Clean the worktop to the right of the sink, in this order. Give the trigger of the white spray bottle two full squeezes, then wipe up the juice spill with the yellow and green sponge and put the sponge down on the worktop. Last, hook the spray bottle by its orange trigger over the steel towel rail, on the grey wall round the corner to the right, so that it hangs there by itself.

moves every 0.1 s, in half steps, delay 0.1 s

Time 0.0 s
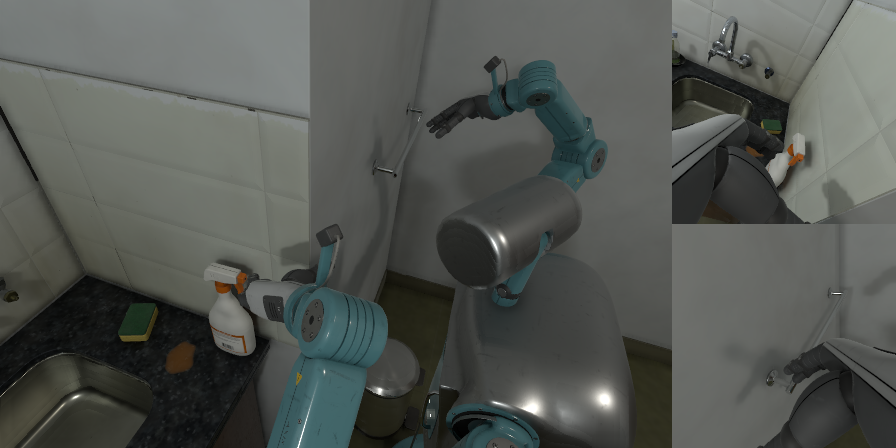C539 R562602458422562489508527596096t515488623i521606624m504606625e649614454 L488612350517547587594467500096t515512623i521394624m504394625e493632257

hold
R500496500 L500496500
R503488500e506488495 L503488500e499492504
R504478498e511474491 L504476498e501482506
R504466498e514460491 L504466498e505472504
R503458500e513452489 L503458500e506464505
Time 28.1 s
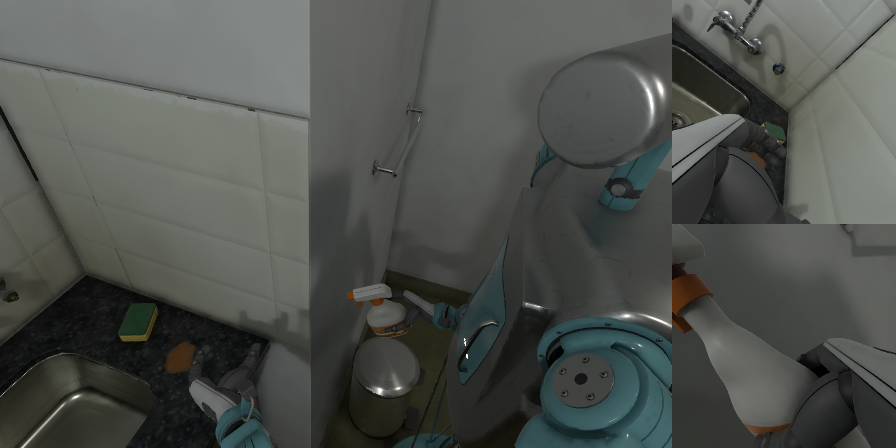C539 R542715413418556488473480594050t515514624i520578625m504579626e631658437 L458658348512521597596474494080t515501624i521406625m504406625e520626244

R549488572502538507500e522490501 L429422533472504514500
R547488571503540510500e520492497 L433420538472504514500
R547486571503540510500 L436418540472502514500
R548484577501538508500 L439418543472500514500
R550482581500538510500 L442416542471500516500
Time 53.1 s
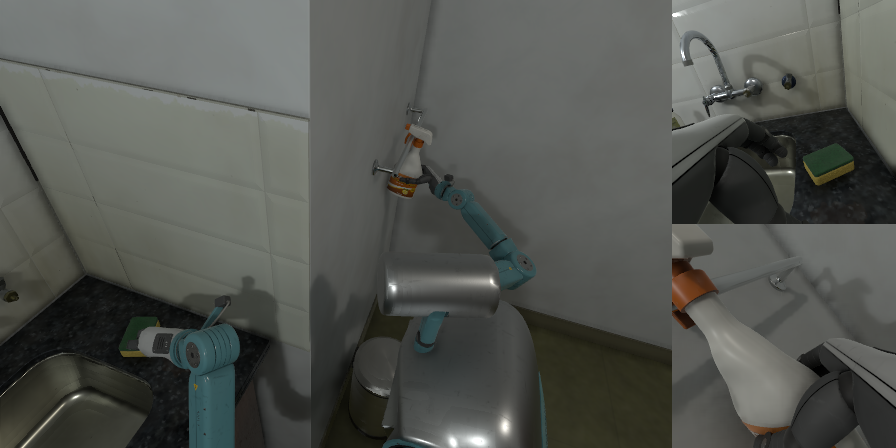C539 R568687547402508518518493598050t514514624i520578625m504579625e642710454 L422681365484586549599516505079t515500624i521406625m504406625e464703301

Rt502512499i500492499m500495499
Rt499500500i500501500m499500500
Rt499499500m500501500
Rt500499500i500502500m500502500
Rt500499500i500502500m500502500
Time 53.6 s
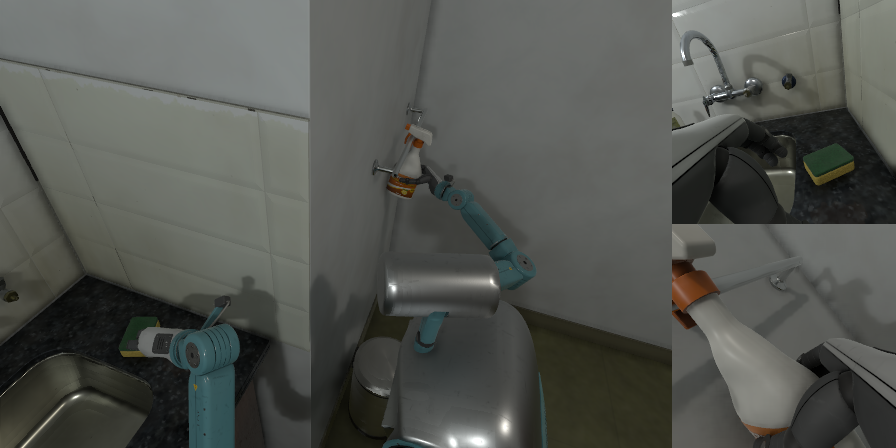C539 R568686547402508518518492598054t514511624i520580625m503580625e642710454 L422681365484586549599516505079t515500624i521406625m504406625e464703301

Rt500497500i500504500m500504500
Rt501491500i500508500m500509500
Rt501487500i500513500m501513500
Rt501487500i501513500m501514500
Rt501492500m500508500
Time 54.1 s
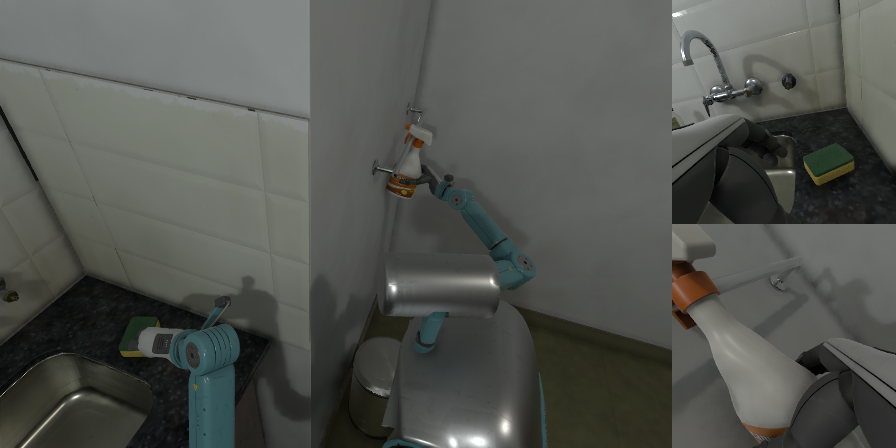C539 R568686547402508519518492598077t514500624i520592626m504592626e642710454 L422681365484586549599516505079t515500624i521406625m504406625e464703301

Rm500504500
hold
R514500498
R532500497
R548498493
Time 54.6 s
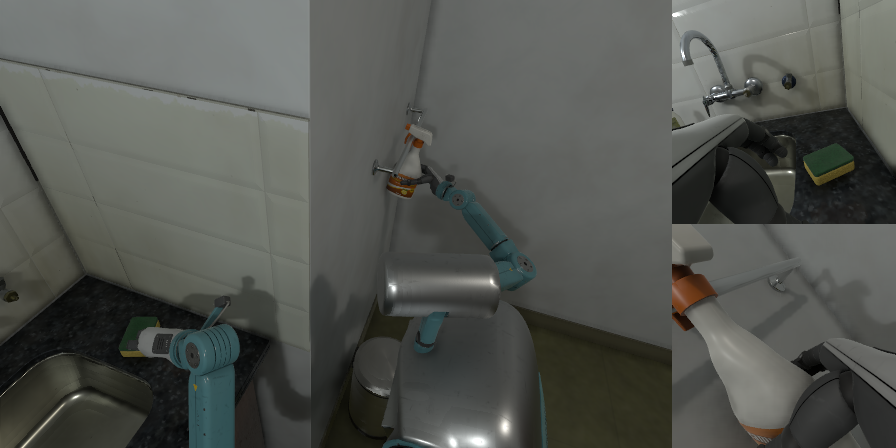C539 R570687547402508519518492598088t515495624i521598626m504598626e642711454 L422681365484586549599516505079t515500624i521406625m504406625e464703301

R556498491
R564496487
R572498483
R582502477
R590508474
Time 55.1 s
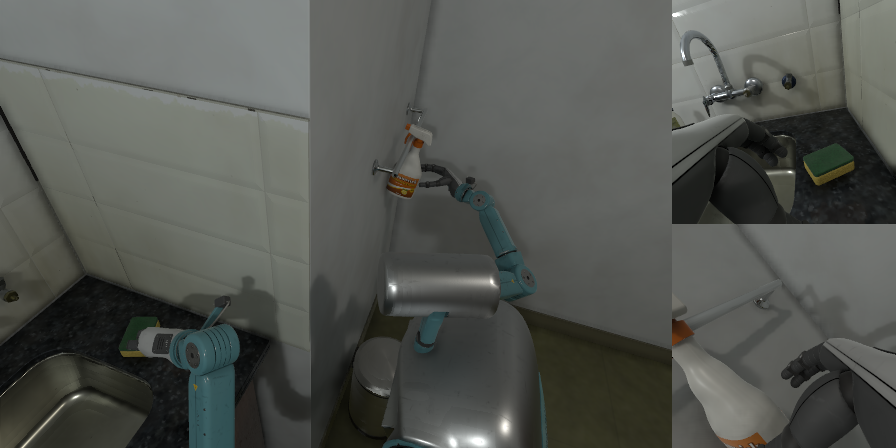C539 R586686543402508519518492598088t515495624i521598626m504598626e643718448 L422681365484586549599516505079t515500624i521406625m504406625e464703301

R582510475
R564508479e506510474
R538504487
R516500494
hold
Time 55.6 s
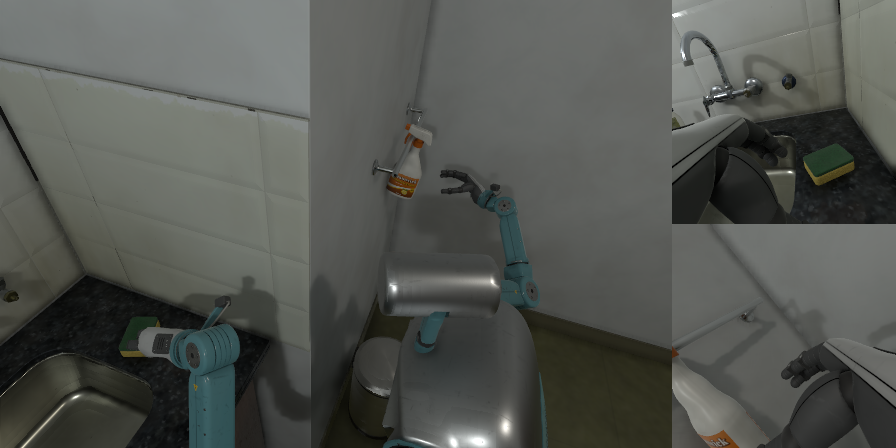C539 R603688538402508519518492598088t515495624i521598626m504598626e644722441 L422680365484586549599516505079t515500624i521406625m504406625e464703301

hold
R500500500
hold
hold
hold
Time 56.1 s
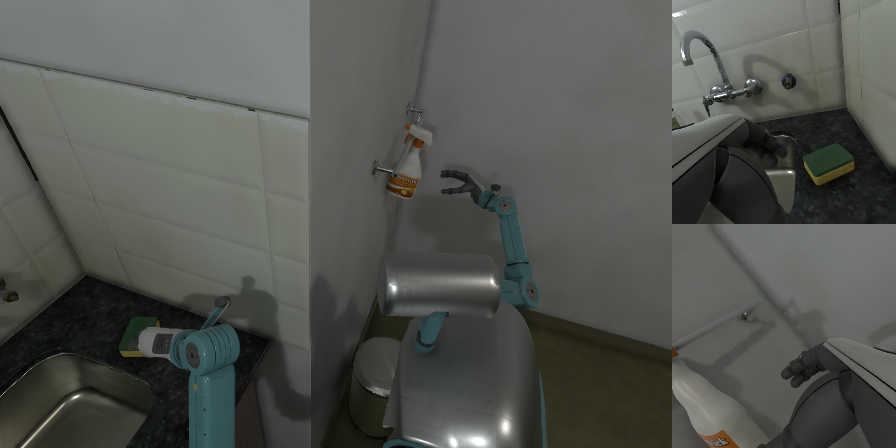C539 R603688538402508519518492598088t515495624i521598626m504598626e644722441 L422681365484586549599516505079t515500624i521406625m504406625e464703301

hold
hold
hold
hold
hold
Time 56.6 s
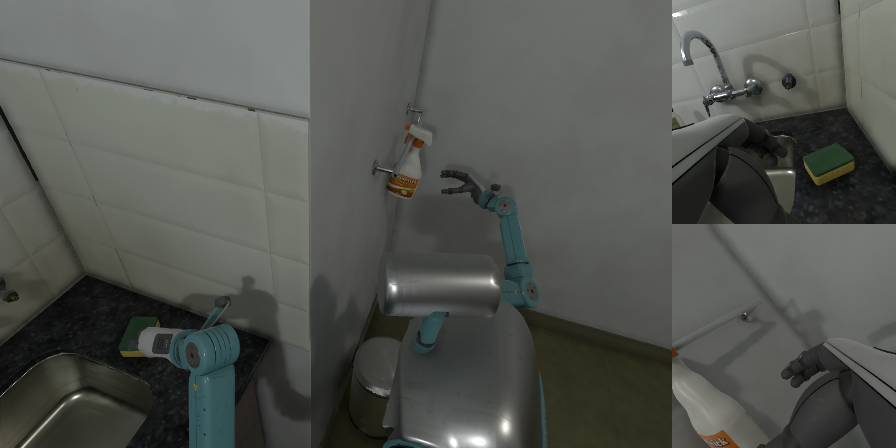C539 R603688538402508519518492598088t515495624i521598626m504598626e644722441 L422681365484586549599516505079t515500624i521406625m504406625e464703301

hold
hold
hold
hold
hold
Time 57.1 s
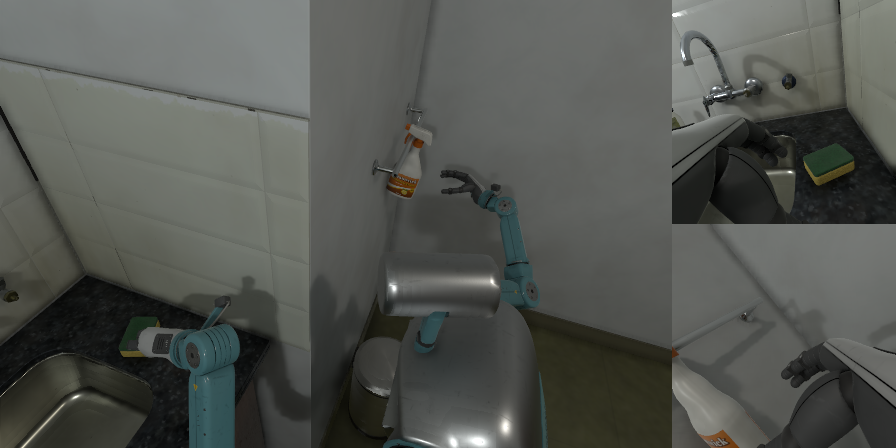C539 R603688538402508519518492598088t515495624i521598626m504598626e644722441 L422681365484586549599516505079t515500624i521406625m504406625e464703301

done
